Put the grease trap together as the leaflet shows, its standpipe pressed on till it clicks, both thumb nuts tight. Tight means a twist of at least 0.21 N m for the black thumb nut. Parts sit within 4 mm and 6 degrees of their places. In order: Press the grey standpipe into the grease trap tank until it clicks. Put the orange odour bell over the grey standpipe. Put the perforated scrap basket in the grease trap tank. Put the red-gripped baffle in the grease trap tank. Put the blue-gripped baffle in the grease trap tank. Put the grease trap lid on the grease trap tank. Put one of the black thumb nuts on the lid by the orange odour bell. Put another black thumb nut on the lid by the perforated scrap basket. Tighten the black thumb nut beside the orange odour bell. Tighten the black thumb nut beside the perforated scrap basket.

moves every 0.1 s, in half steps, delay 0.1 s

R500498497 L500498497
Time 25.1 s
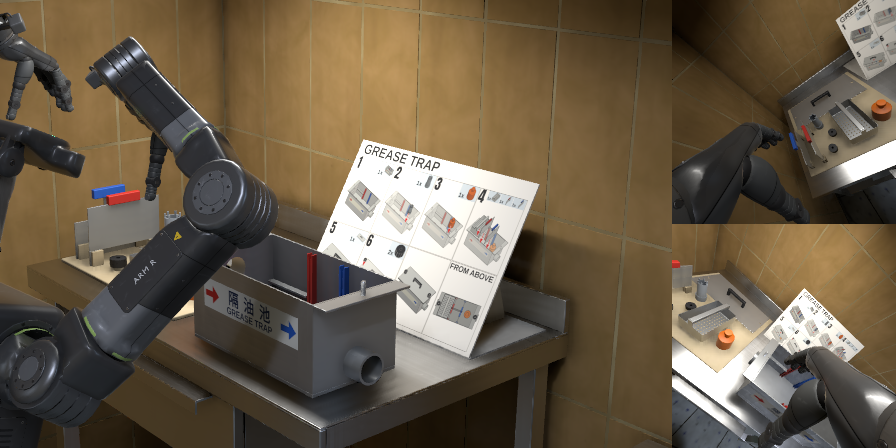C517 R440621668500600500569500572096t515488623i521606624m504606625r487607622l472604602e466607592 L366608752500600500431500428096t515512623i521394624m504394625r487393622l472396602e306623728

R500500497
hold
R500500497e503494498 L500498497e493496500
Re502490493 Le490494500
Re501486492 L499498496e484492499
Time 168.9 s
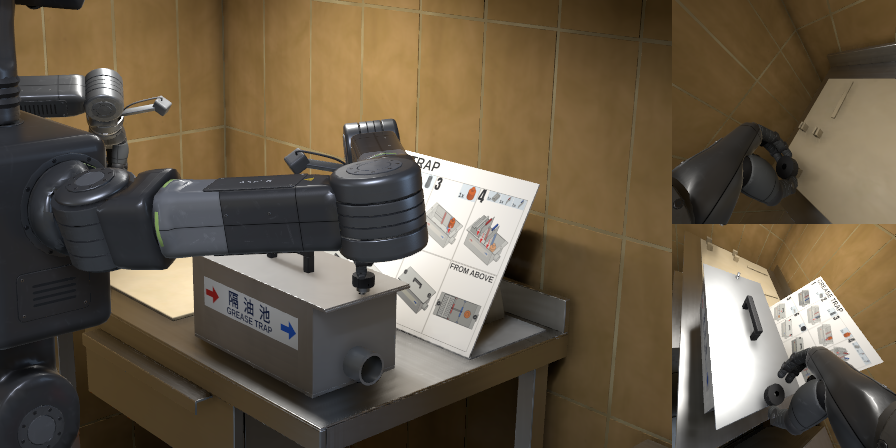C517 R510639631501600500508500600042t515518624i524575625m506576626r490540566l479539560e510590529 L401641755501600500517500401025t515473624i524434625m506434625r490459557l479460552e328596713

L564444428500510500500
L572470418500510500500
L575486416500510500500e569480516
L576496413498510501500e575480515
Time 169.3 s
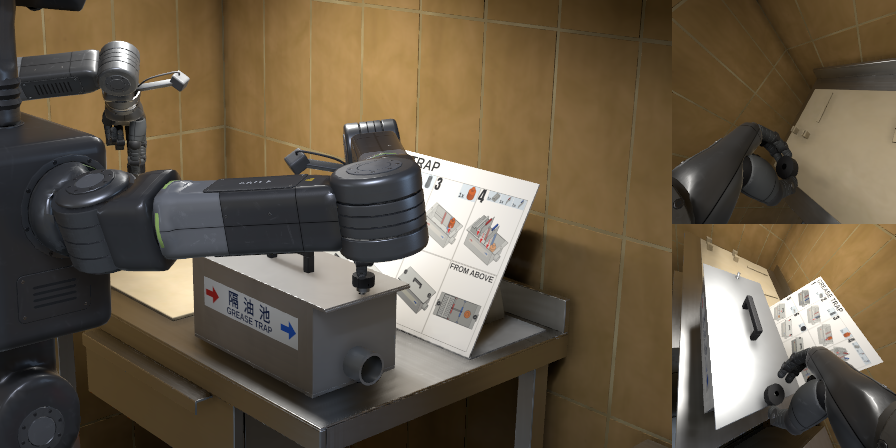C517 R510639631501600500508500600042t515518624i524575625m506576626r490540566l479539560e511590529 L414631741500600501511501401025t515473624i524434625m506434625r490458556l478459551e339592717

L576498413500510500500e580480512
L575498412500510500500e585482509
L576498413500510500500e591476503
L574500415497510499500e592458493
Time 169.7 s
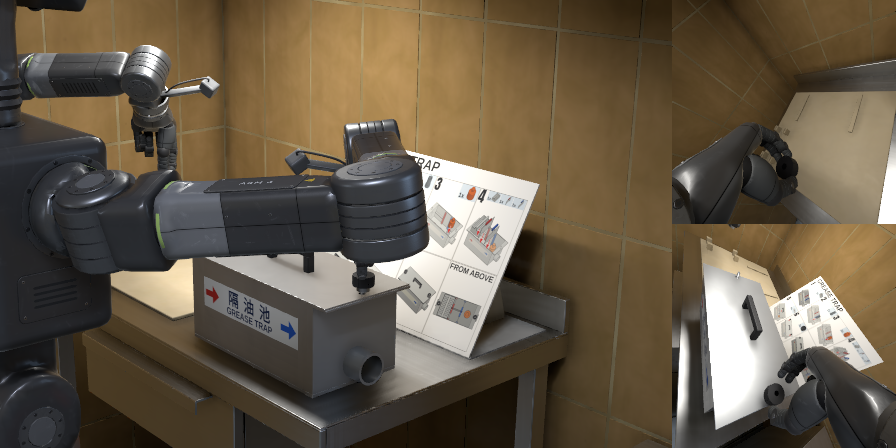C517 R510639631501600500508500600042t515518624i524575625m506576626r490540566l479539560e511589529 L429631724500600501504501400025t515473624i524434625m506434625r490458556l478459551e357587719

L574498415497510499500e591446484
L574498415500512500500e593442476
L572504414500512500500e594452470
L565512423500510500500e587474473
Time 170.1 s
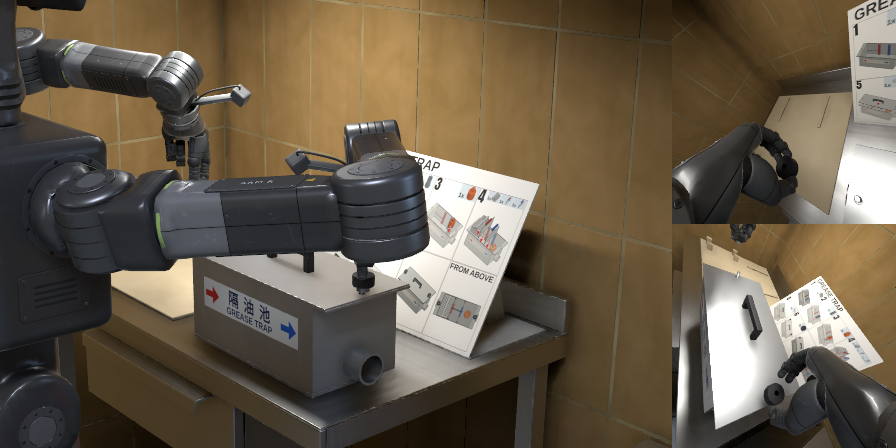C517 R510639631500600500508500600042t515518624i524575625m506576626r490540566l479539560e511589529 L445632707500600500496500400025t515473624i524434625m506434625r490458556l478459551e376577715

L555522436499508498500e575498477
L537528456e556512484
L519526477e533512492
L504522491
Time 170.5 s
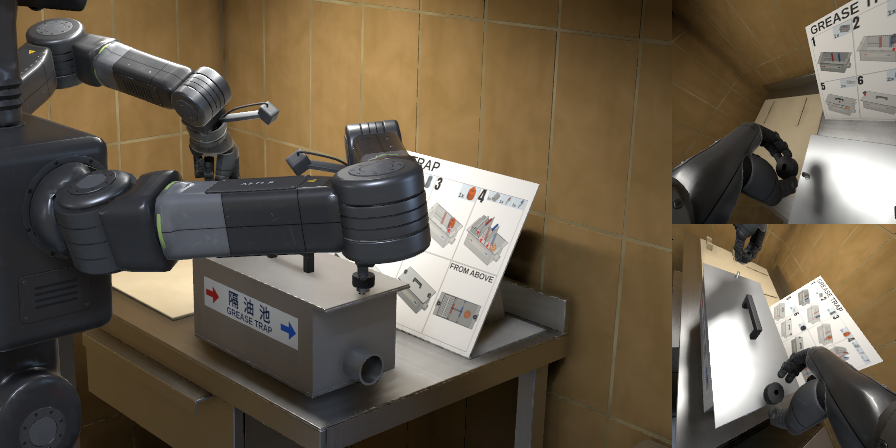C517 R511639631500600500508500600042t515518624i524575625m506576626r490540566l479539560e511590529 L455636696500600500492500400025t515473624i524434625m506434625r490458556l478459551e386577712

L498514497t500486497r500499499l500499500
L497508499
hold
L498500501
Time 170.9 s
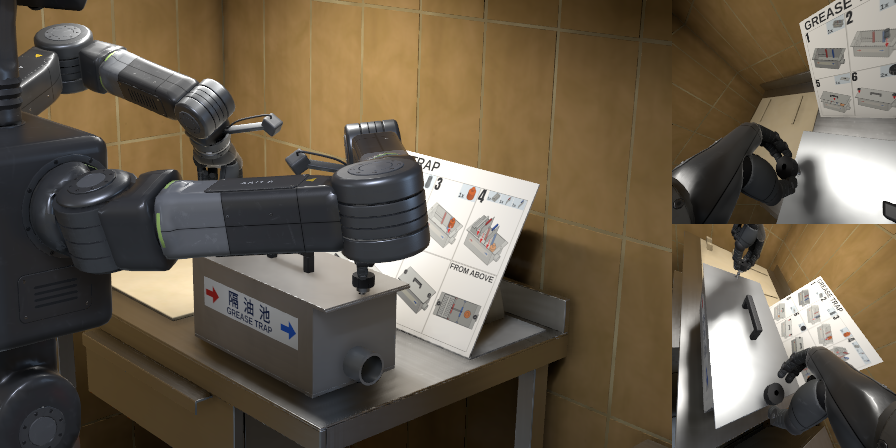C517 R510639631500600500508500600042t515518624i524575625m506576626r490540566l479539560e510589529 L456639695500600500492500400024t514473624i524434625m506433625r490457556l478458551e388578712

L497500499
hold
hold
hold
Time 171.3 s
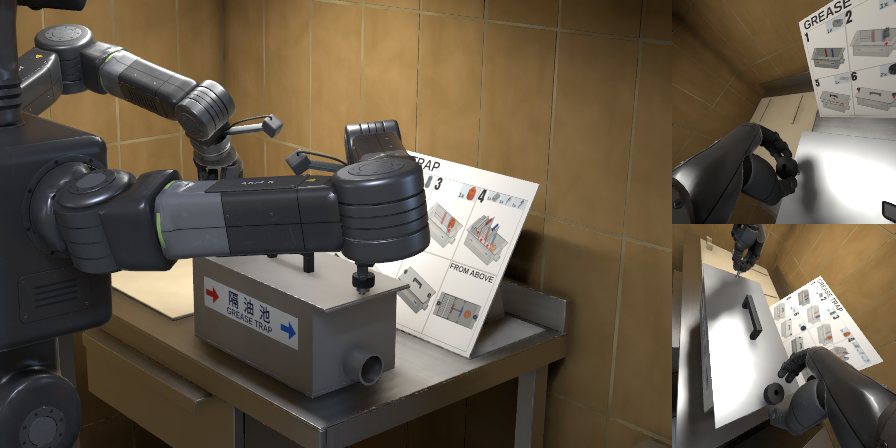C517 R510639631500600500508500600042t515518624i524575625m506576626r490540566l479539560e510589529 L456640695500600500492500400024t514473624i524434625m506433625r490457556l478458551e389579712

hold
hold
R494496501 L496498500
hold
R494496501 Lt502486496
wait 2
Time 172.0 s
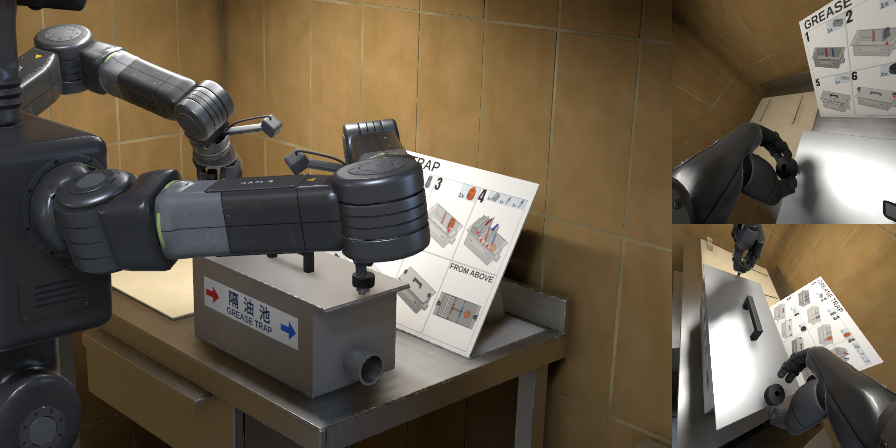C517 R510639631500600500508500600042t515518624i524575625m506576626r490540566l479539560e511589529 L456640695500600500492500400024t514473624i524434625m506433625r490457556l478458551e388579712

hold
R498500501 L496500500
R497504502 L497504502
R497508502 L495508503
R496510500 L497508502
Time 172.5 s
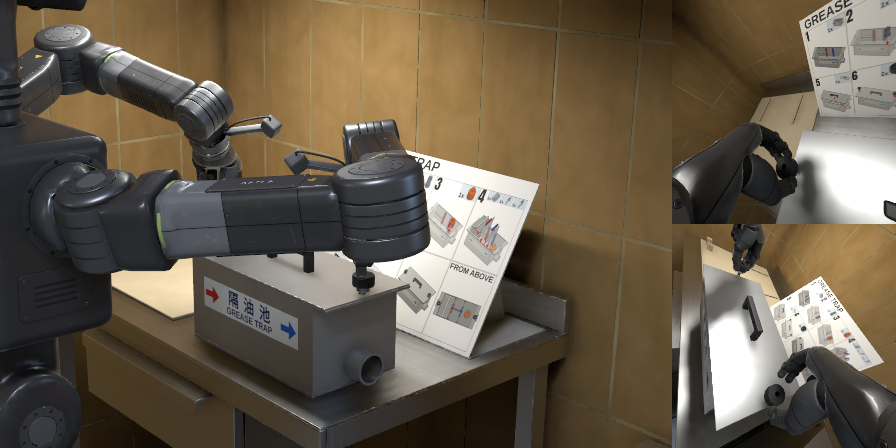C517 R510640631500600500508500600042t515518624i524575625m506576626r490540566l479539560e511589529 L456640695500600500492500400024t515473624i524434625m506433625r490457556l478458551e388579712

R497510499 L496508500
R497510499 L497510499
R497510499 L497510499
R497510499 L497510499
